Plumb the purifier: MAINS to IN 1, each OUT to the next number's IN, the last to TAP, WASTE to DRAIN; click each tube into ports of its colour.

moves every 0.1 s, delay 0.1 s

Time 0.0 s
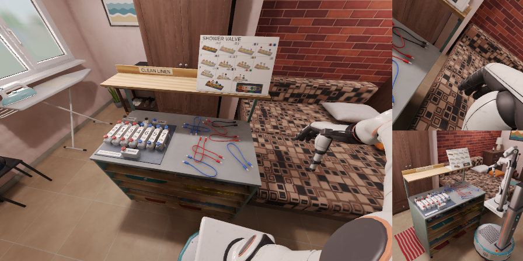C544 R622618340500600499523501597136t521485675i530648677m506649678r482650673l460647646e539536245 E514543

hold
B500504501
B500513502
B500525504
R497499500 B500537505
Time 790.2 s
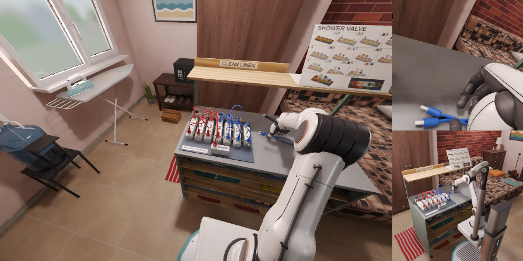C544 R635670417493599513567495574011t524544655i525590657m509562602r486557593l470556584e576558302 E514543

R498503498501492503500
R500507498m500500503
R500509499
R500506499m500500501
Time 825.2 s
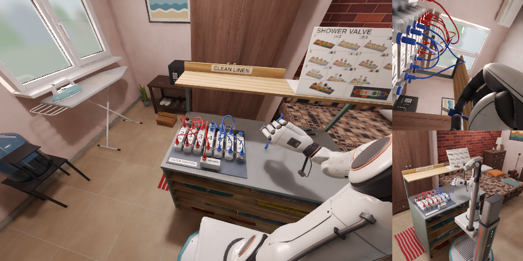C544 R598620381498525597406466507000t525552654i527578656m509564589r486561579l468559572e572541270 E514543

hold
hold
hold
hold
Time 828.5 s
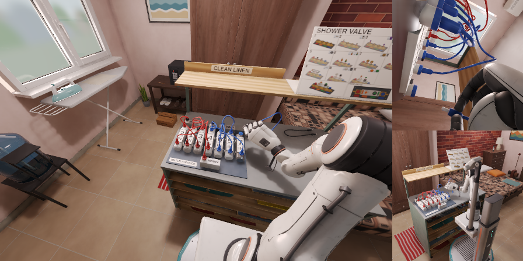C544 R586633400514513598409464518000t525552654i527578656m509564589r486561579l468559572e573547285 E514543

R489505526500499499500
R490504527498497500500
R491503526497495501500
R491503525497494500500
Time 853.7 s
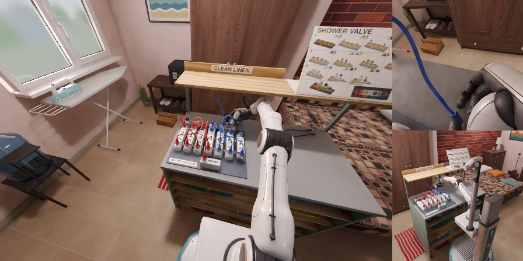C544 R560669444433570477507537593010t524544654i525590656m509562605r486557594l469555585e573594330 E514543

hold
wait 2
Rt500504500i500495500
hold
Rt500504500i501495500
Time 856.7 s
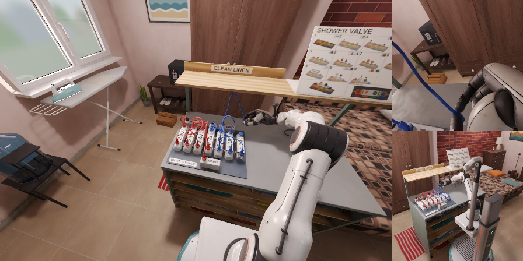C544 R586649424418556509519512597000t524551654i526580657m509564588r485561579l469560571e584565305 E514543

R506488453506502501500l500499501
R499493458502501501500
R495497465500500501500
R494498472499500500500
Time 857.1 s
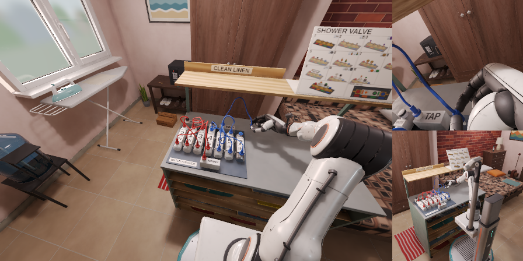C544 R589645406418555518524504597000t524551655i526580657m509564589r485561579l468559572e581554293 E514543

R494498479
R495498483
R497500488
R499499494500499501500
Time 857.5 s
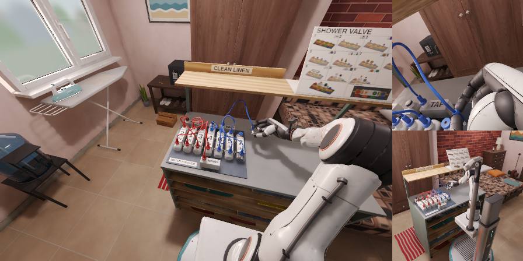C544 R587644397419555519525505597000t524551655i526580657m509564589r485561579l468559572e579551289 E514543

R499499499t504524487i505477486
Rt503520489i504481489m500500499r500501499l501501499
Rt503516492i503485492m500501497r500502498l501501498
Rt502512494i502489494m500501498r500501498
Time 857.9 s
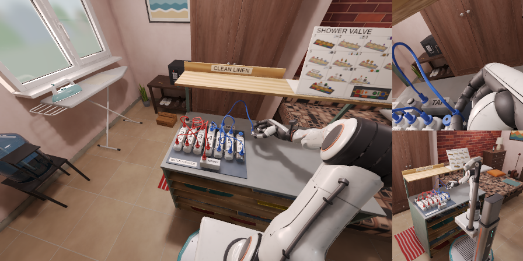C544 R587644397418554518525505597000t524551655i526580657m509564588r485561579l468559572e580551289 E514543

R499499499m499500500r500500499l501500500
R494498501501500501500m500499502r500499501
R487498503502500503500
R482498505503500504500t502513493i502488493r500500501l501499501
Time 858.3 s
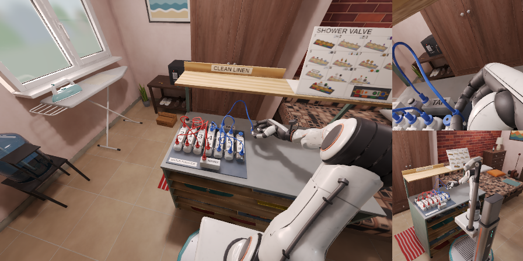C544 R586644397418554518524505597000t524551655i526580657m509564587r486562578l468560571e579551289 E514543

R481499506504500504500i502487493
R483500506504500504500t503514493i503487493
R486502505503500504500i503486493
R491504504502501504500t503515492i503486492
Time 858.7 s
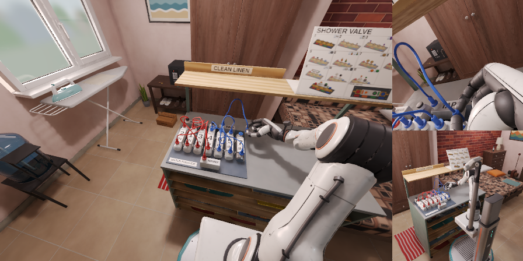C544 R577644401414547521524501597000t525551654i526580657m509564588r486562579l469559572e578552292 E514543

R494506504502501503500t502516492i502485492m500500501
R496506503502500502500
R497505502t502517492
Ri503484491
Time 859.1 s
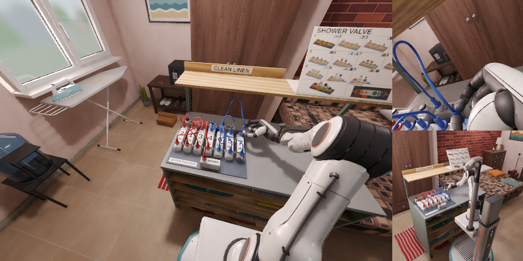C544 R575647403413544522524500597000t525551654i526580657m509564589r486562579l469559572e579554294 E514543

hold
hold
hold
R499501500
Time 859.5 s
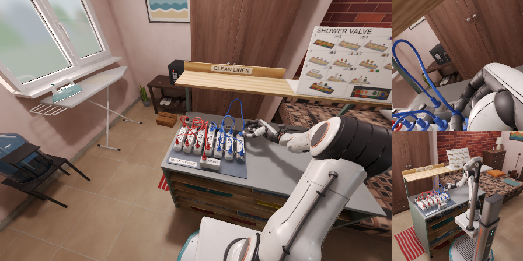C544 R575647403413543522524499597000t524551655i526580657m509564589r486562579l469559572e579554295 E514543

R498503501
R497504502
R498503502
R499502501
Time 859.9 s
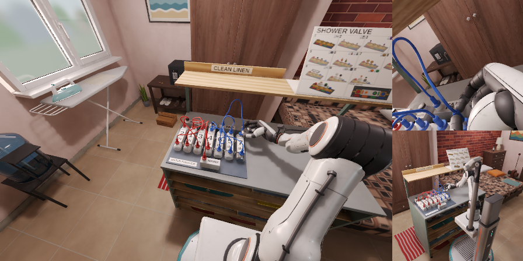C544 R574649404413543522524500597000t525551655i526580657m509564589r486562579l469559572e580555296 E514543

R499503499
R500504498t503519490i504483490
R500504498t503522488i504480488
R500498499t503524487i503478486
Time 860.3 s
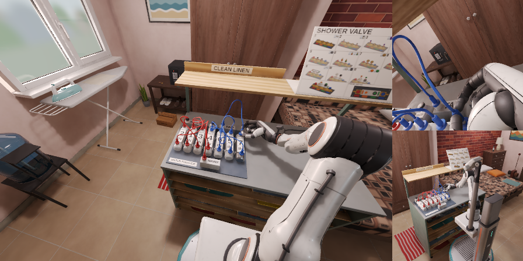C544 R574650404413543522524500597000t526551654i532579656m509564589r486562579l469559572e580555296 E514543

hold
hold
Rt505524486
hold
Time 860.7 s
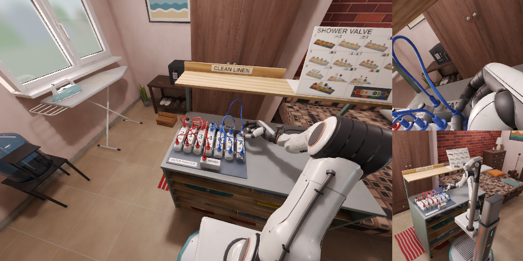C544 R573649404413543522524500597000t523551655i526580657m509564589r486562579l469559572e580555296 E514543

hold
Rt505526485i505477485
hold
hold
R500500499
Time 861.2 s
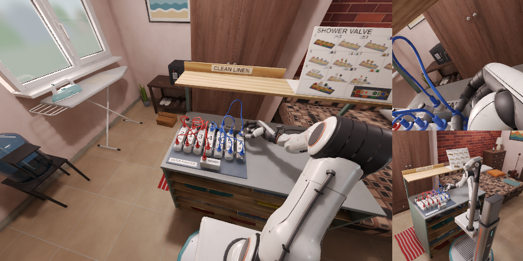C544 R573649404413543522524499597000t524551655i526580657m509564589r486562579l469559572e580555296 E514543

hold
R500501499
R500502499
R500503499
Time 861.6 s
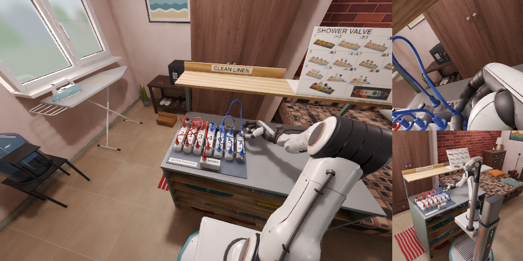C544 R573650404413543522524499597000t524551655i526579657m509564589r486562579l469559572e580555296 E514543

R500503499
hold
hold
hold
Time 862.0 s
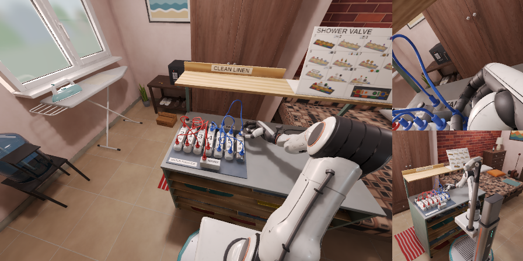C544 R573650404413543522524499597000t524551655i526579657m509564589r486562579l469559572e580556297 E514543

R500502498t505528483i505474483
R500504498t506530481i506473481
R500508498t506531481
R500511498i506472480
R500514498500500500500
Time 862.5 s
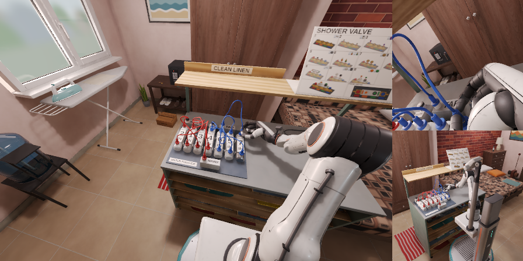C544 R573651405413543523525499597000t526552654i526579657m509564589r486562579l469559572e581556298 E514543

R500515498
R500512498
R500513498t501530483
hold
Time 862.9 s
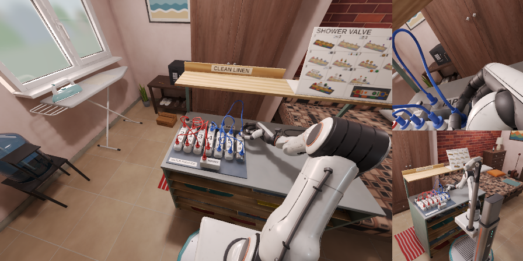C544 R574653405413543523525498597000t528552654i526579656m509564589r486562579l469559572e582558299 E514543

hold
R499507497
R499503497
R499499498
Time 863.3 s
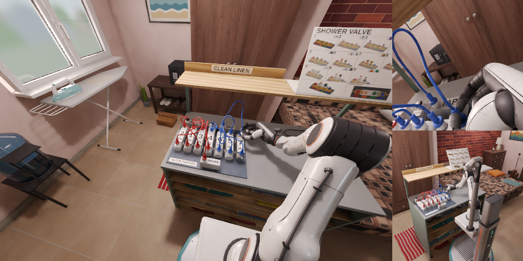C544 R574653405413543523525498597000t529552654i526580657m509564589r486562579l469559572e581557299 E514543

R499496498
R500495498
R500496498
hold
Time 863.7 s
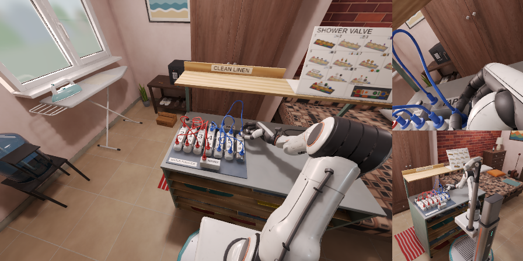C544 R573653404413543522524499597000t527552654i526580657m509564589r486562579l469559572e581557297 E514543

hold
R500499499
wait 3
Rt502519490i504481489
Rt500503499i500496499
Rt500499500i500501500
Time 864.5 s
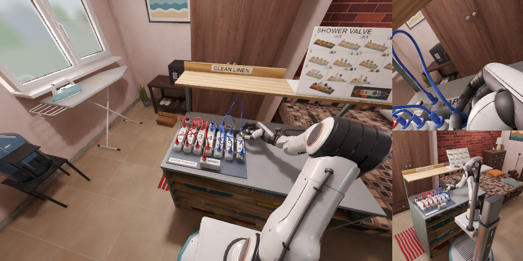C544 R573653404413543523525499597000t527552654i526580657m509564589r486562579l469559572e581557298 E514543

Rt500499500i500501500
Rt500498499i500501499
Rt500498499i500502499
Rt499492500i499508499m500499505r500498503l501498503
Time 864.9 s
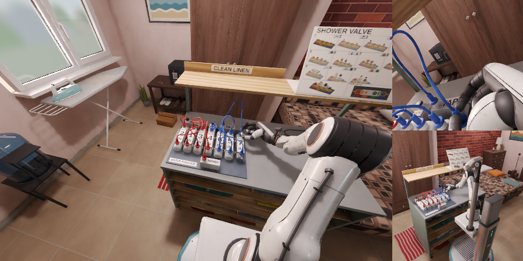C544 R573653404413543522524499597002t527549654i525582657m509564589r486562579l469559572e581557298 E514543

Rt498489501i498513499m500499508r500498505l500498504
Rt499493501i499509500m499499508r500497510l501497508
Rt499497500m499500508r500498508l500500506
Ri500499500m500499508r500499504l501499503
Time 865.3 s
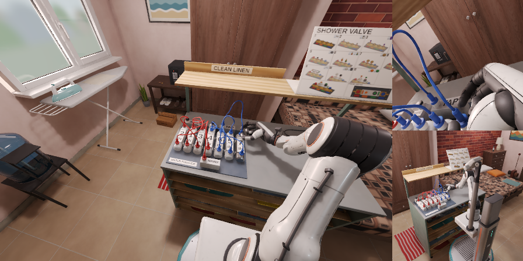C544 R573653404413543522524499597017t525540655i524594656m509563597r486558587l469556578e581557298 E514543

Rr500500503l501500502
R501498498m500500503r500500503l501500502
R506495497m500500502l501500502
R512491496r500500503l500500502
